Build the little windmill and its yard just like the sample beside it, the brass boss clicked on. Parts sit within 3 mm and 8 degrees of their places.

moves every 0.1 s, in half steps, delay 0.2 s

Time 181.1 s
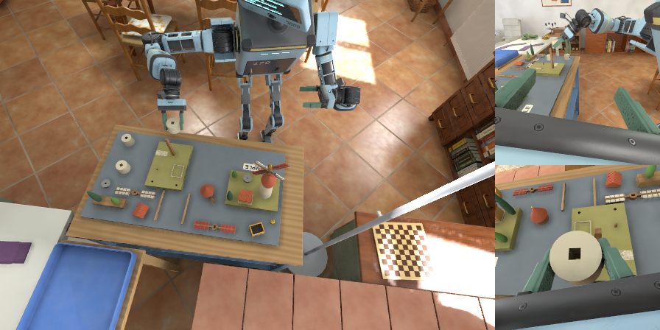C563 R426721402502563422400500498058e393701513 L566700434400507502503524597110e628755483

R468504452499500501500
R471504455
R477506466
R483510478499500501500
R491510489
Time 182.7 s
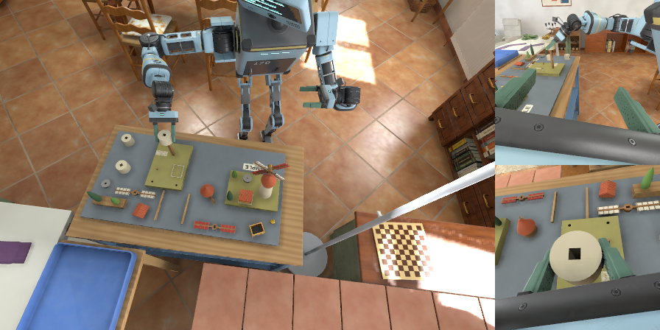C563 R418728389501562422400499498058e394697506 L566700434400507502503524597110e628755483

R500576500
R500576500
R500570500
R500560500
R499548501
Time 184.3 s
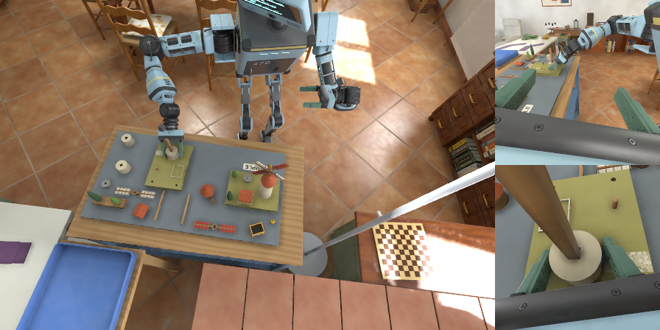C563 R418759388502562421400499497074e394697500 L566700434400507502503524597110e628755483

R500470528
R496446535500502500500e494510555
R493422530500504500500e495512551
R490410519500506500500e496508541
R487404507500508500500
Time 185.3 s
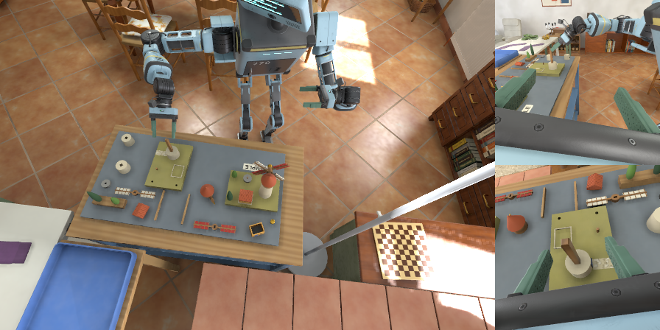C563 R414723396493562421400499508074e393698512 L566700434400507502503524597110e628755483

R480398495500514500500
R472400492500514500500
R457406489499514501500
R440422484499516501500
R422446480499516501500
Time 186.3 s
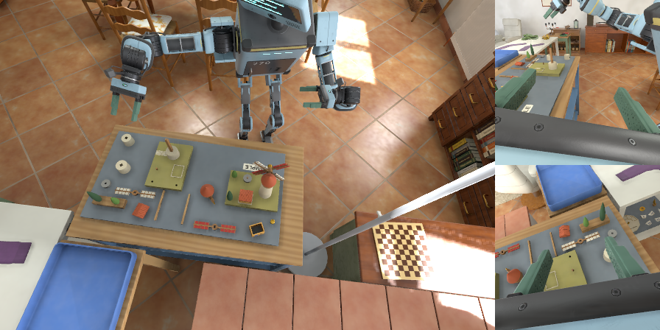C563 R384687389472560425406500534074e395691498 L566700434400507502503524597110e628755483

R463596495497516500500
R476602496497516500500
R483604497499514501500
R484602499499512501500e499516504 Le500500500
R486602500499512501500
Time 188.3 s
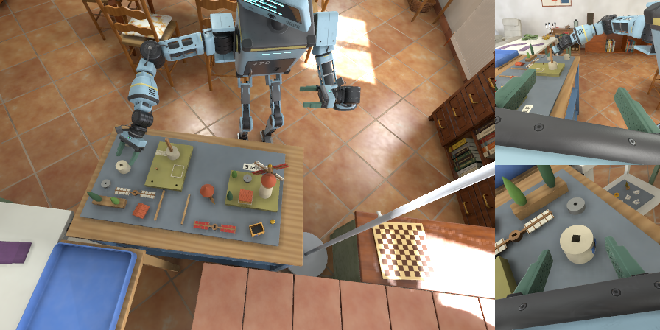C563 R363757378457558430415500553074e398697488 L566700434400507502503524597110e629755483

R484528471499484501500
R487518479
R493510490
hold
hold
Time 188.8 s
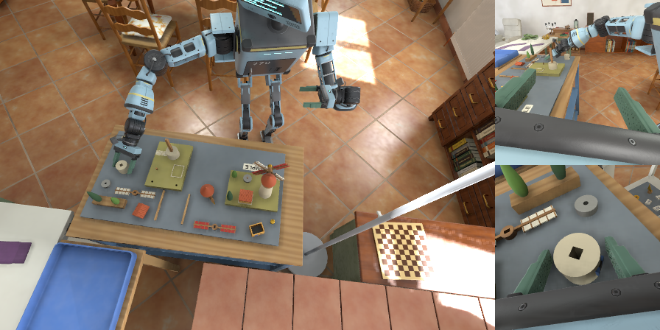C563 R359764372466557425409500542074e402700478 L566700434400507502503524597110e629755483

hold
R499500499500500500460
R499500499500500500460
R500500500500500500460
R500500500500500500460
R500496500500500500490
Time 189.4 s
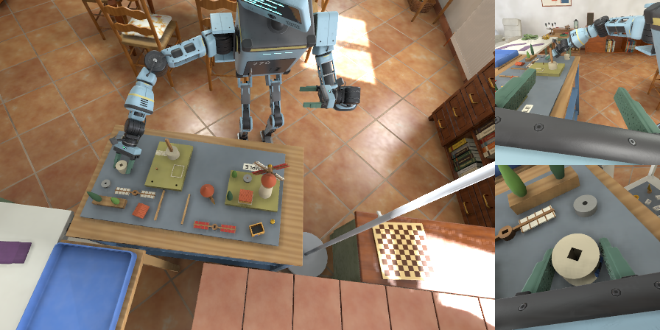C563 R359764371466557425409500542054e402700478 L566700434400507502503524597110e628755483

R501478501500500500490
R503458503500498500490
R520442511500490500500
R537434522500480500500
R556434535500470500500
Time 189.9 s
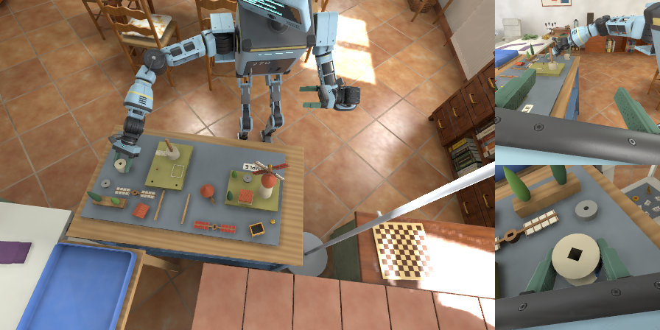C563 R360758372467557425409500540053e400697483 L566700434400507502503524597110e628755483

R568438541501464499500
R574444541500462497500
R574450541499460499500
R571452541500460500500
R570452543501460499500
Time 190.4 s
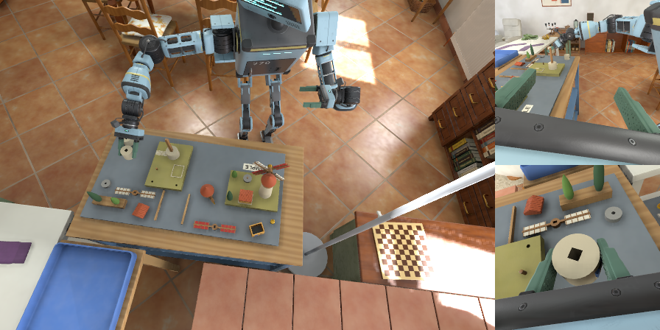C563 R376741382490557419401500512053e394697504 L566700434400507502503524597110e628755483

R571452544500460497500
R571452544499462499500e499516538
R569452544500466500500e500518531
R563456542501472499500
R551464533501480499500
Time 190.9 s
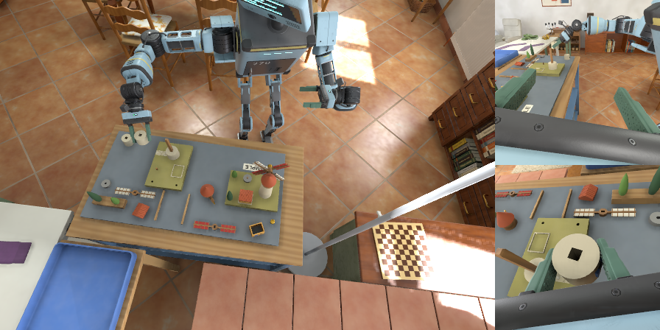C563 R395727394519557420403500476053e393701516 L566700434400507502503524597110e628755483

R540472525501486499500
R521486515500492500500
hold
hold
hold
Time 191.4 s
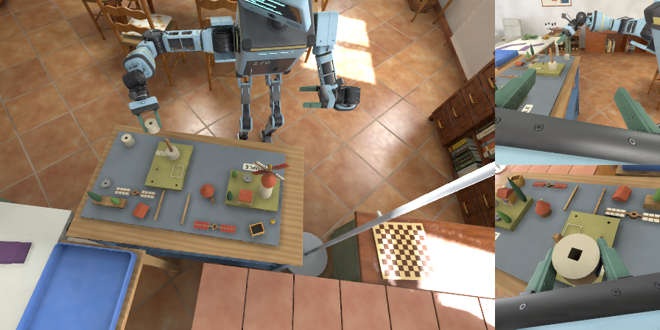C563 R405720401531557424407500463053e393702519 L566700434400507502503524597110e628755483

R517498486
R534500471
R543502464
R545502463
R541502467499500501500
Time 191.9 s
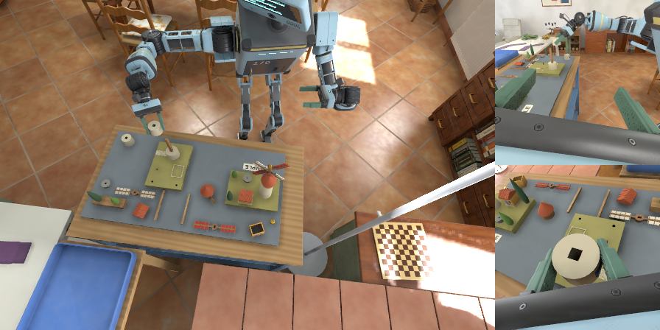C563 R411720396531557424407500462053e393699514 L566700434400507502503524597110e628755483

R535504473
R525508480
R515510487
R506510494
R501508499
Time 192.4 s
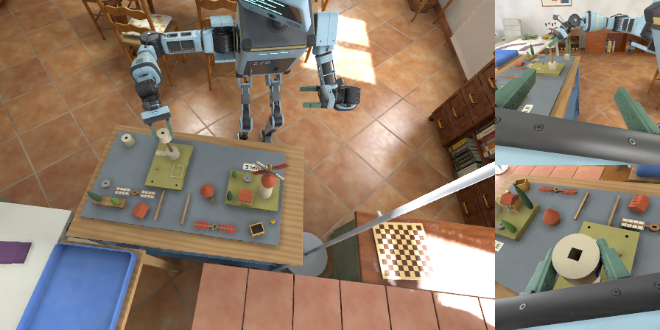C563 R420722389530557424407499462053e393697508 L566700434400507502503524597110e628755483

R500508500
R500508500
hold
hold
hold
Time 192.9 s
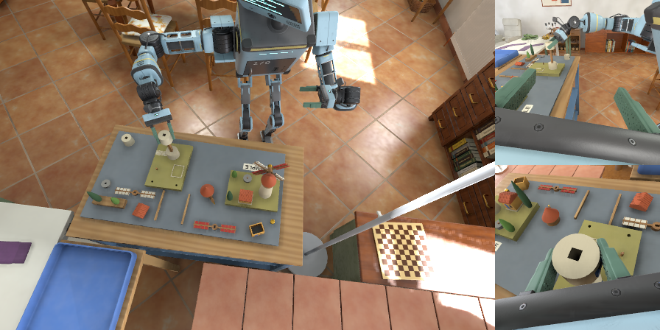C563 R420725389530557424407499462053e393697507 L566700434400507502503524597110e628755483

R500516500
R500536500
R500554500
R499560499
R499562499
R499558499e504508493
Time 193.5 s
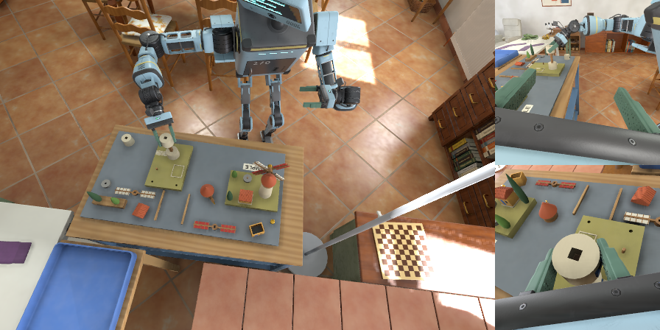C563 R420733388531557424407499462053e393697507 L566700434400507502503524597110e628755483

R499548499
R499536499
R499526499
R499518499
R499508499
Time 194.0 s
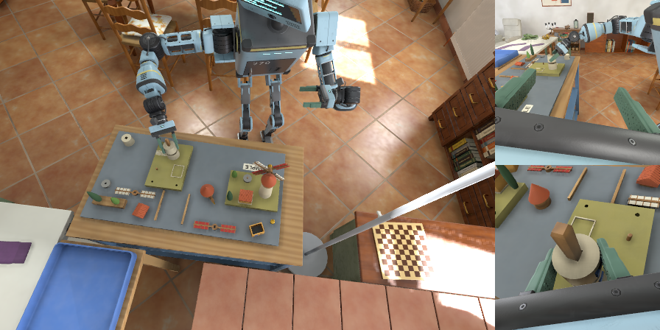C563 R420747388531557424407499462053e394698505 L566700435400507502503524597110e628755483

hold
hold
R499504499500500500516
hold
hold
hold
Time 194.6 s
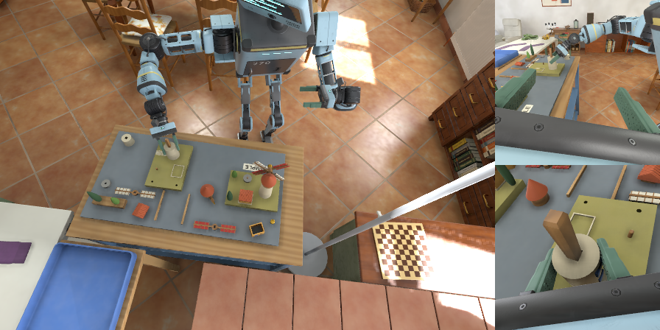C563 R419748388530557424407499462066e394698505 L566700434400507502503524597110e628755483

R497488511
R489470528
R481446537500508500500
R476424533500522500500
R476414522500532500500e501508540
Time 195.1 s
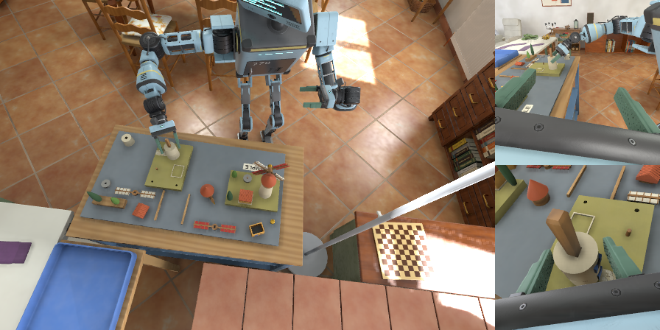C563 R418744392530557423407499463069e393699512 L566700434400507502503524597110e628755483

R476414510501536499500
R477418503501536499500
R477424503500538500500
R477428503500538500500
R476432505500538500500
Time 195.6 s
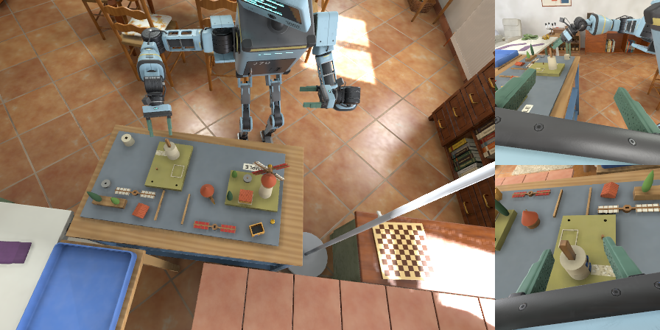C563 R411721397505557418400499493069e393699517 L566700434400507502503524597110e628755483

R469438506500538500500
R463444509500538500500
R455452512500538500500
R446462515500538500500
R441478518500536500500
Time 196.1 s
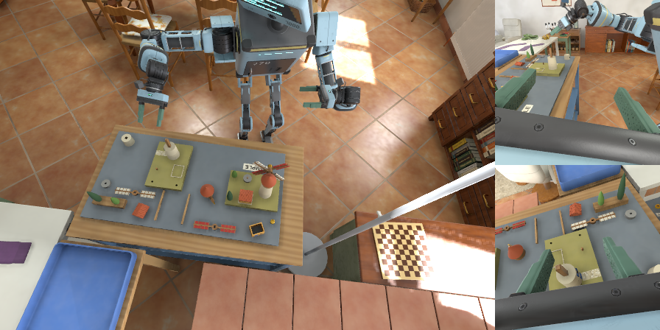C563 R403704399476557421404500530069e393696512 L566700434400507502503524597110e628755483

R437494519500536500500
R437508519500538500500
R442522519501538501500e500506492 Le501500501
R451536516501538501500
R459546516500538500500
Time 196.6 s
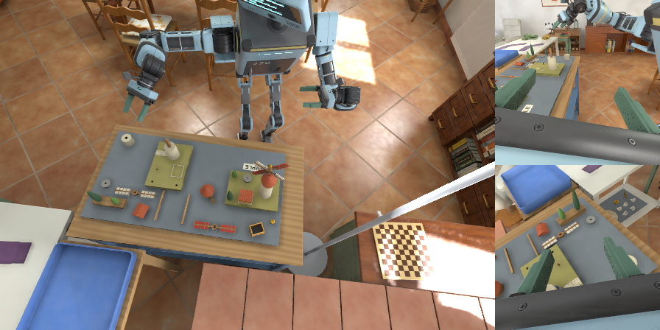C563 R386701404450557435421500561069e393696510 L566700434400507502503524597110e629755483

R466556515500538500500
R473558513500538500500
R480562512501536501500
R483564512501536501500
R485566510500538500500
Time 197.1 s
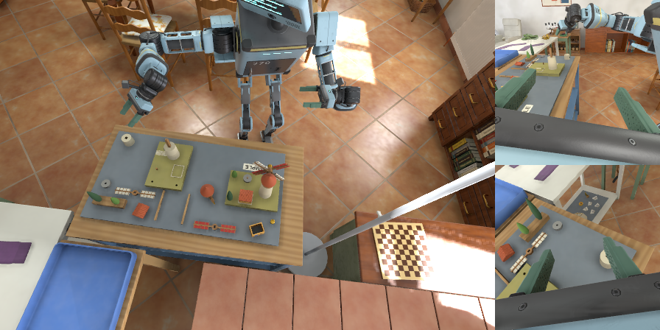C563 R376715408430557457448500585069e394695505 L566700434400507502503524597110e629755483

R486570512500538500500
R489574511500538500500
R487578513500538500500
R483580512500536500500
R480576512500532500500
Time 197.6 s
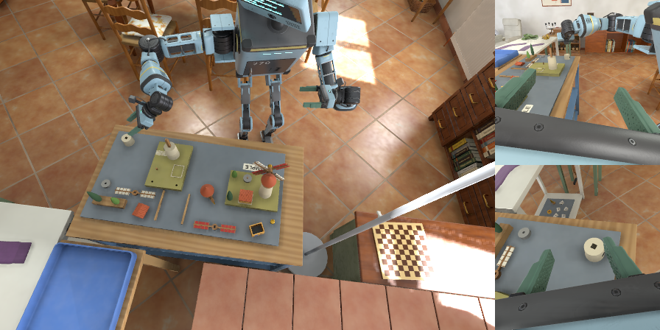C563 R372735411420557485481500598069e396695493 L566700434400507502503524597110e629755483

R479566507500526500500
R475552506500518500500
R479534505500510500500e507500482
R492514503
hold
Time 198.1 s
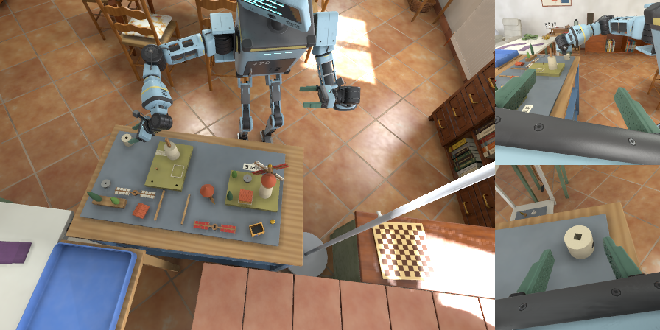C563 R366753414418557505506500600069e400697483 L566700434400507502503524597110e629755483

hold
hold
R482516499500492500500
R463532498499484499500
R456540499500480497500
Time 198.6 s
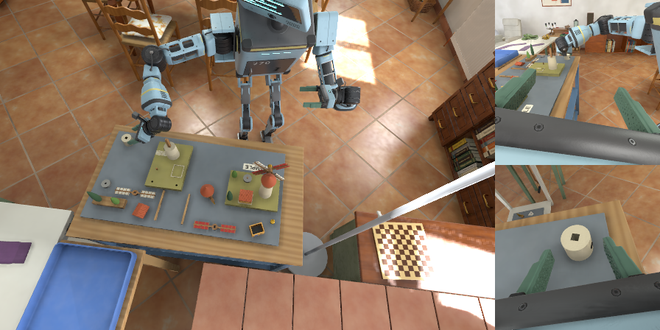C563 R365754413418557504506500600069e399697484 L566700434400507502503524597110e629755483

R460538498501480499500
R469530498500486500500
R475522500
R487512502
hold
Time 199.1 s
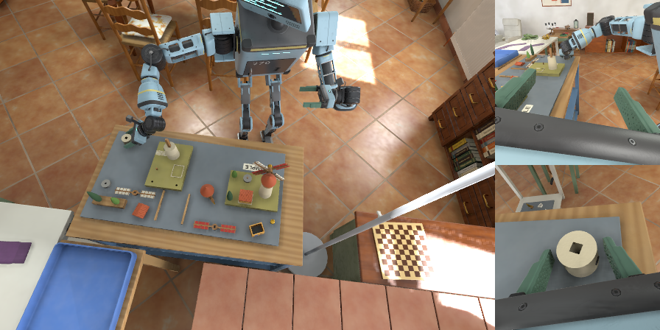C563 R355763413419558492491500600069e398699487 L566700434400507502503524597110e629755483

hold
hold
R500500500
R500500500500500500460
R500500500500500500460
R500500500500500500460
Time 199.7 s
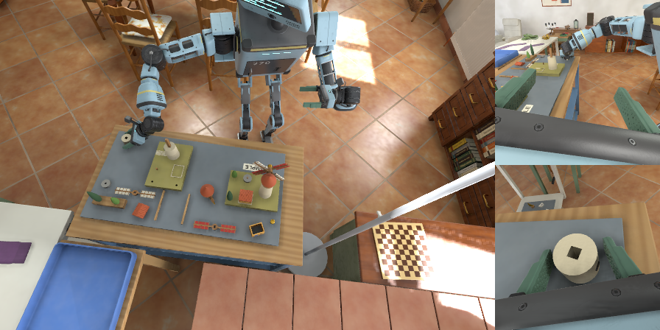C563 R354764413419558492491500600067e398699487 L566700434400507502503524597110e629755483

R500500500500500500490
R500490500500498500490
R500470500500498500490
R508452497500490500500
R518446493500476500500
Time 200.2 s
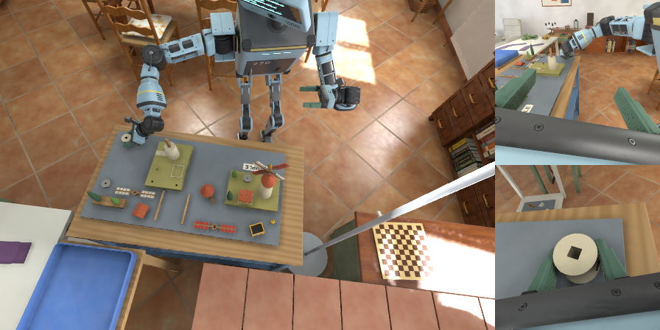C563 R354763413419558492490500599049e398698489 L566700434400507502503524597110e629755483

R527450490500466500500
R532460490500462500500
R535468487500462500500
R535472487500462500500
R534474488500462500500
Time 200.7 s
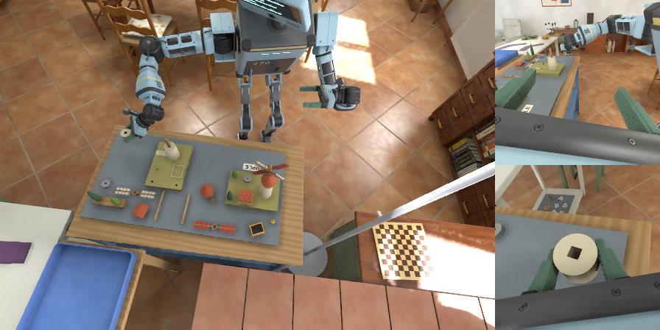C563 R361750411424558470464500593049e394696502 L566700434400507502503524597110e629755483

R535476490499462499500e496502547
R535478490499462499500e499504544
R535478490500462500500e498504542
R534478491500462500500e498500537
R534480491500462500500e499500538
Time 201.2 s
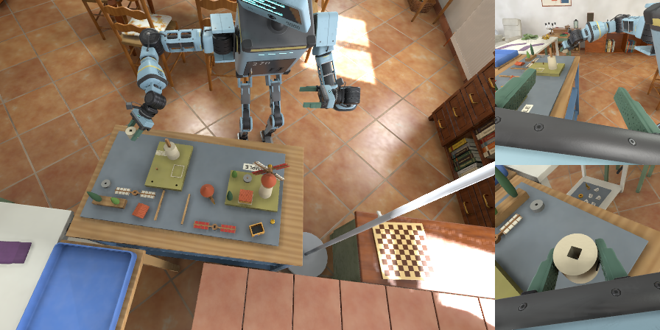C563 R370743408439558445433500574049e393697514 L566700434400507502503524597110e629756482

R534480491499462499500e502500533
R535480492499462499500e503500528
R535478492500462500500
R537480494500462500500
R537480494500462500500
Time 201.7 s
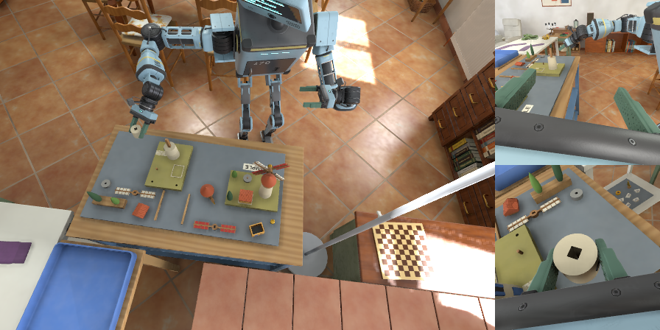C563 R380737405463557427411500545049e393696523 L566700434400507502503524597110e629755483

R537478494500462500500
R537478494500464500500
R538478495500462500500
R540476497500462500500e500502503
R541476495500462500500
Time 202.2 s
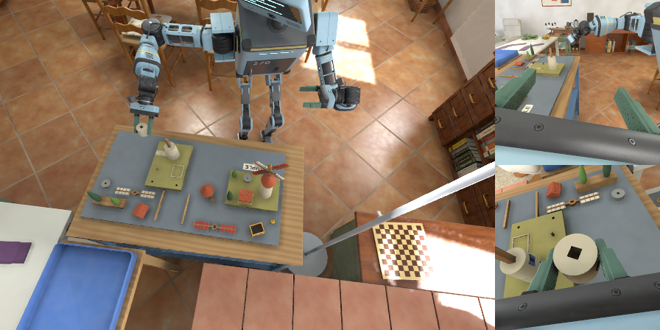C563 R390732404491558419401500511049e394693526 L566700434400507502503524597110e629755483

R544474495500462500500
R548472496500462500500
R548470496500464500500
R548472496500466500500
R535478498500476500500
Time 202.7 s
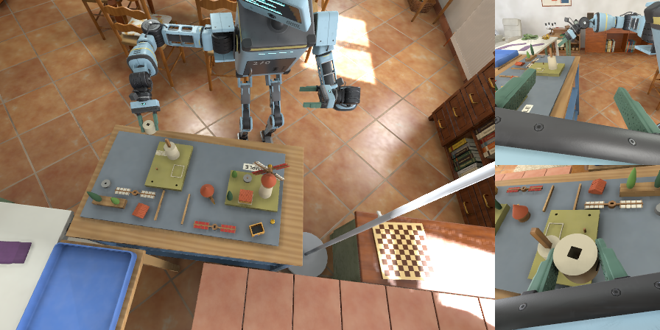C563 R402724403520557421403500476049e393695523 L566700434400507502503524597110e629755483

R517488500500488500500
hold
hold
hold
hold
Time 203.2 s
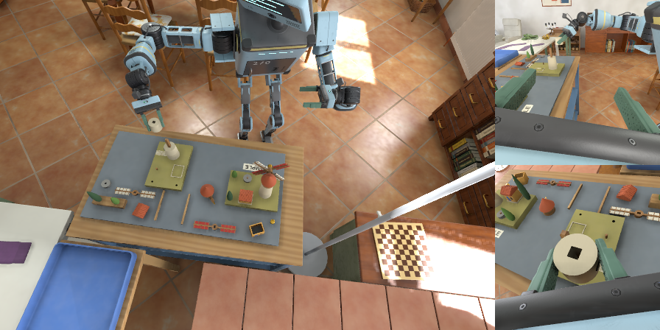C563 R408721402531558424408500462049e393695521 L566700434400507502503524597110e629755483

R514500486
R526502470
R533502460500502500500
R533502460499502501500
R532504464
R528504468
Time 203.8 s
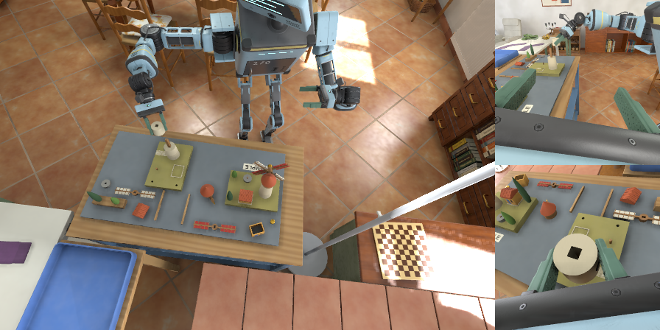C563 R415721394530558424407500462049e393694513 L566700434400507502503524597110e629755483

R519506477
R513510487
R506510494
R501508499
R500508500
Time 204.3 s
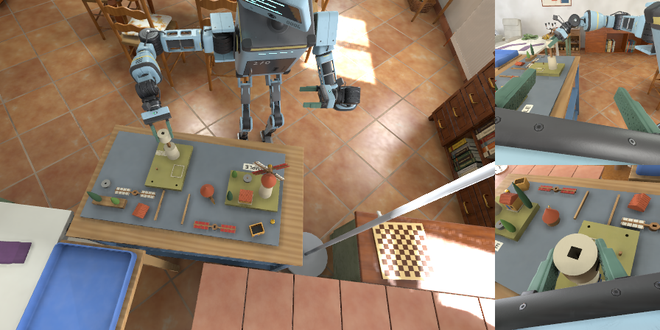C563 R420723389530557424407499463049e393694508 L566700434400507502503524597110e629755483

R500508500
hold
hold
hold
R500516500
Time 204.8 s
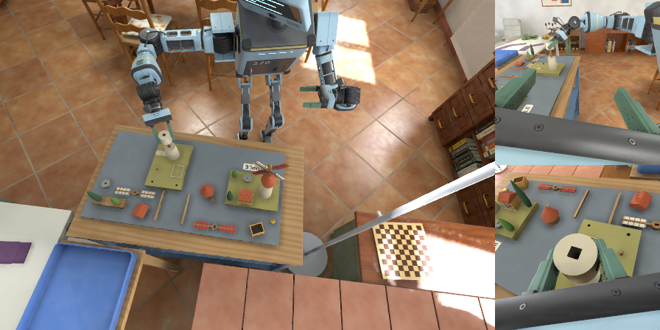C563 R420725389530557424407499463049e393694508 L566700434400507502503524597110e629755483

R500532500
R499540499
R497542500
R497540500
R497532500500502500500
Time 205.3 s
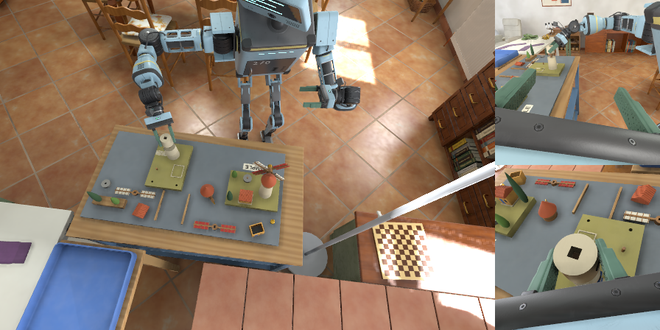C563 R420733389531557424407499462049e393694507 L566700434400507502503524597110e629755483

R497522500e500506497
R497516500e499506499
Re499504499
hold
hold
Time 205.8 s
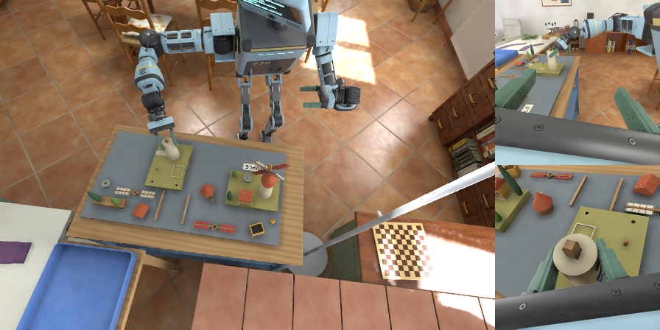C563 R420738389530557424407499463049e393695507 L567700434400507502503524597110e629755482

R497504500500500500510
hold
hold
hold
R501496501
R497484514
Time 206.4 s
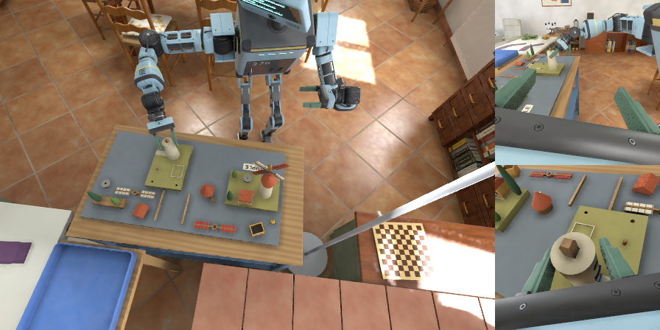C563 R419739389530557424407499463059e393695507 L566700434400507502503524597110e629755482

R489470528
R484456537
R484446540e496502544
R485440536
R488438530
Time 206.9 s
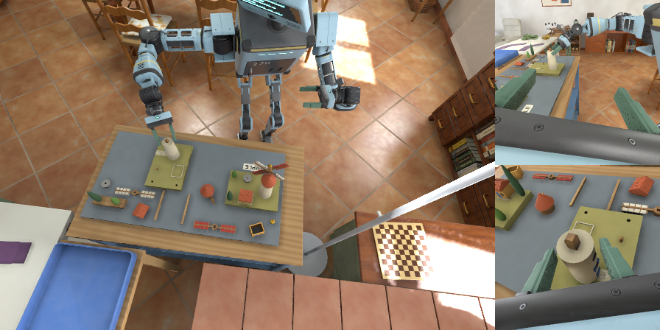C563 R417731395530557424407499463059e393694515 L566700434400507502503524597110e629755483

R490444524
R493452518
R496470510
hold
R500500500
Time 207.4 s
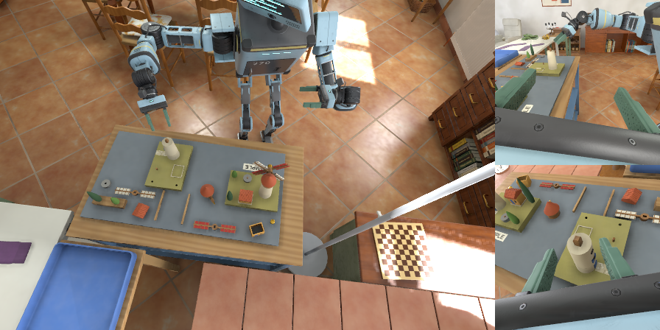C563 R414716402530557424407499463059e393694521 L566700434400507502503524597110e629755483

hold
hold
B500498500
B501495500
B502491500
B502488499
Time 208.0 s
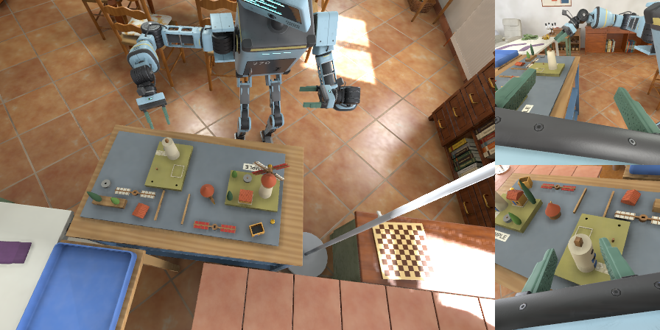C563 R413716402530557424407499463059e392694521 L566700434400507502503524597110e628755482

B502484499
B503481499
B503478499
R499502499 B504475499
B504472498
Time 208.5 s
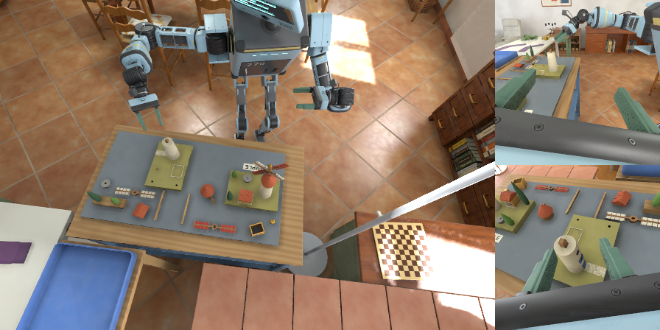C563 R404716400530557424407499463059e383694519 L556700431400507502504524597110e619755479

B505470498
B505468498
B505466499
B505465499
B506464498
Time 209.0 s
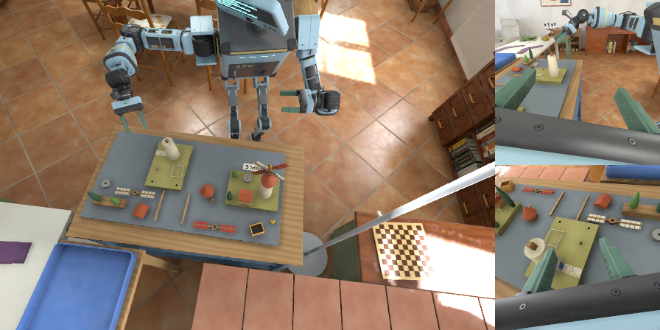C563 R386716396529557423407499464059e366694515 L539700426400507503504524597110e602755474

B506463498
B506462498
B506461498
B506462498
B506463498
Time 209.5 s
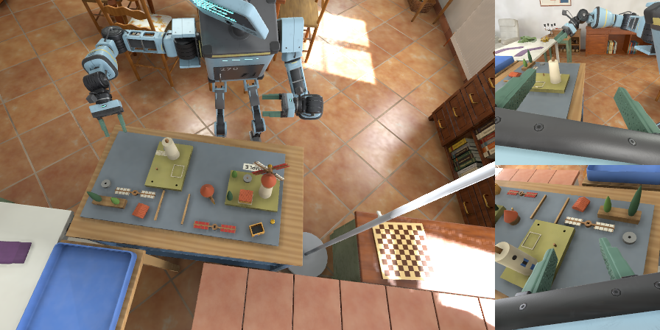C563 R365716391529557423407499465059e346694510 L518700420400507503505524597110e581755468

B505463498
B505464498
B505466498
B505468498
B505470499
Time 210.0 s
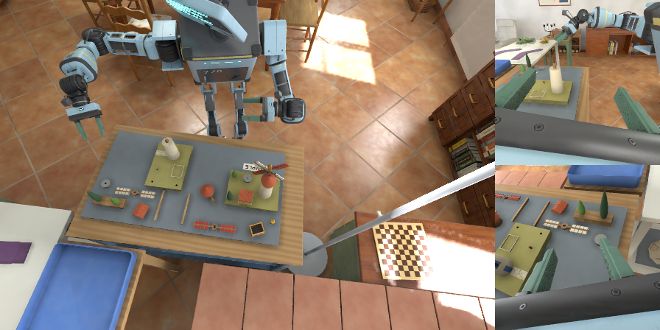C563 R344716387528557423406499465059e326694506 L497700415400508504506524597110e561755462

B505473499
B504475499
B503478499
B503481499
B502484499
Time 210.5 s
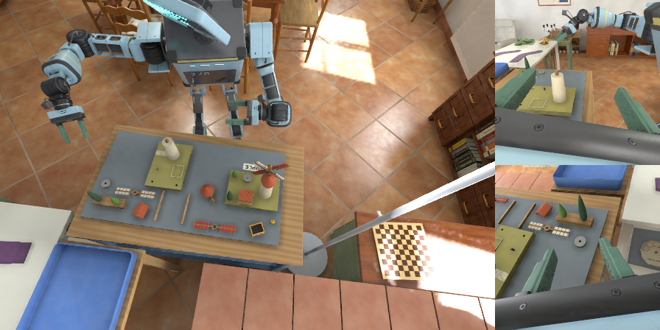C563 R329716383528557423406499466059e312694503 L482700411400507505506524597110e546755457

B502488499
B501491499
B501494500
hold
hold
